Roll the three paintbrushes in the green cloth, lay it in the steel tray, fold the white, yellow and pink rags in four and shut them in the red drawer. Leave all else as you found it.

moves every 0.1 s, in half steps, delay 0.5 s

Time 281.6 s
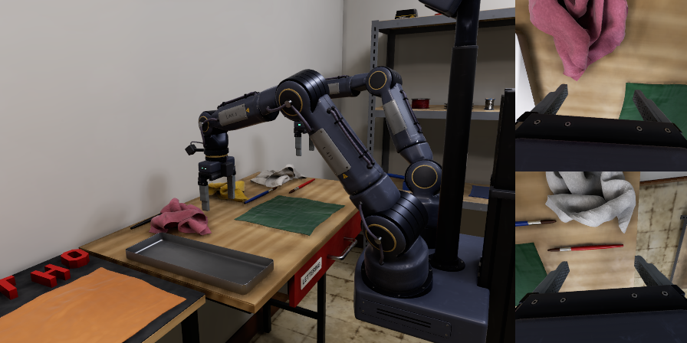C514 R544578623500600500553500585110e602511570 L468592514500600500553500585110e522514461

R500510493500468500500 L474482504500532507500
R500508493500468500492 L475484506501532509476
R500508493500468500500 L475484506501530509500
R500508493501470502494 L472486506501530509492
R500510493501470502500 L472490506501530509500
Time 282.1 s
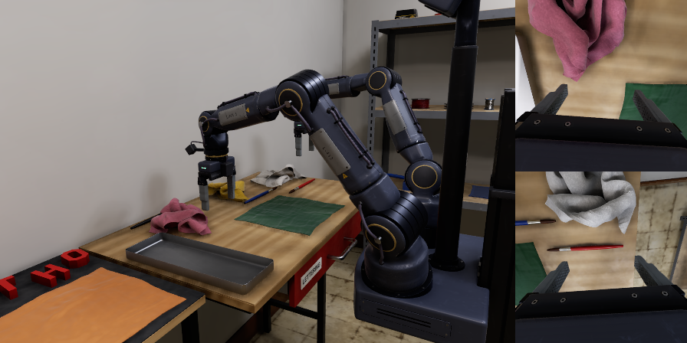C514 R544578623500600500550500587110e602511570 L467591515499600500556500583110e522514461

R500508493500468500495 L472490506500532510492
R500508493500468500500 L472490506500532510500
R500510493500468500494 L471492508500530507492
R500508493500470500500 L473494507500530507500
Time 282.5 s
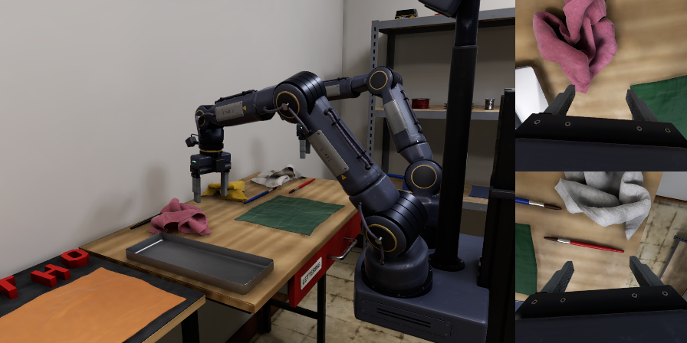C514 R544581622500600500528500596094e602511571 L461587516493600502574504567085e520515461

R500508493500470500495 L473494507501530509492
R500508493500468500500 L470494507501530509500
R500508493500468500494 L470496507501530509492
R500510493500468500500 L469498508501532509500
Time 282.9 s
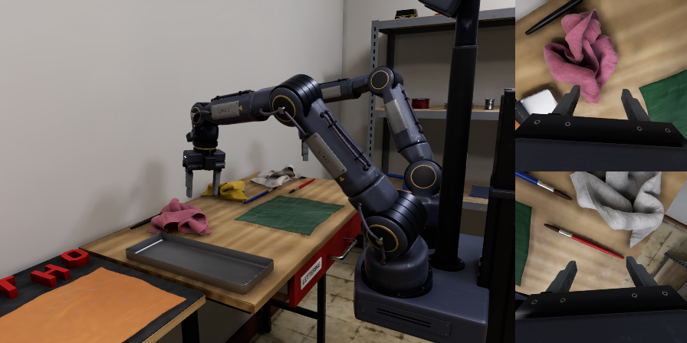C514 R543583620500600500504500600083e603511571 L455586518487599504587509548069e518517461

R501510492500470500494 L469498508501530509497
R500508493501470502500 L470498510500528510500
R500508493501468502495 L470500510498526511497
R500508493500468500500 L470504510495526511500
